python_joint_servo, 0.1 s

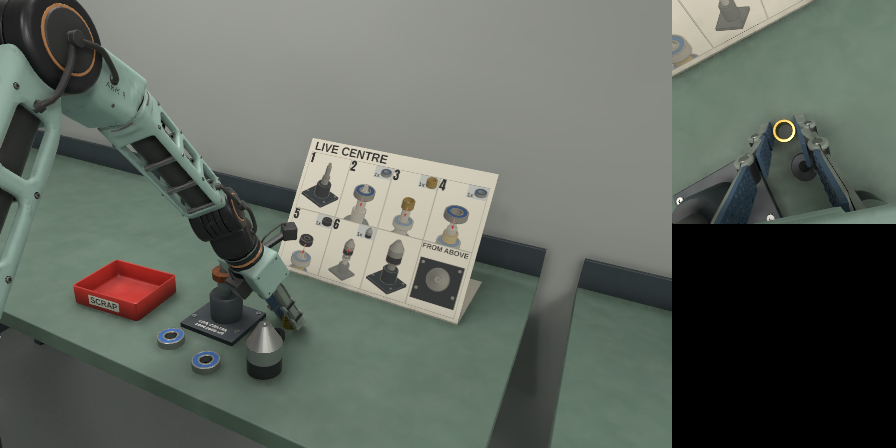R joints -28 41 -19 104 -19 11 -131, 650 69 26, 50 -15 -85, -26 -96 1, 30. Torso joints 349. Base. Camera -59 -362 582, 82 40 -41, 46 -89 5
arm.servo_j([-0.484, 0.708, -0.337, 1.808, -0.340, 0.194, -2.283])
arm.gripper.move(0.030)
torso.move(0.349)
base.move(0.000, 0.000, 0.000)

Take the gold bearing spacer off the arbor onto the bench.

arm.gripper.move(0.043)
